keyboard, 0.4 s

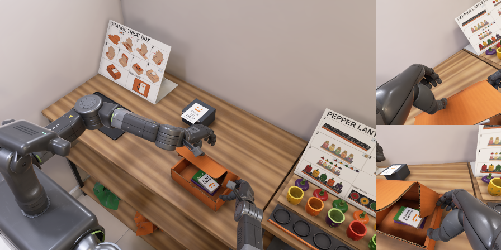R 146 1076 655, -51 73 45, 69 4 72, 60, tips 16 9 125, 21 84 125, 4 84 126, -13 84 122, -27 87 109. L 63 945 757, 27 96 9, -64 25 -72, 37, tips 15 -22 124, 21 -74 125, 4 -74 125, -12 -74 121, -28 -76 109. Base. Camera 1958, 0 74 68, 100 1 0

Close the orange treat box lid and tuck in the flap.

R> x15 L> a28 f34 s31 k3 j3 z5 thumb 0 1 0
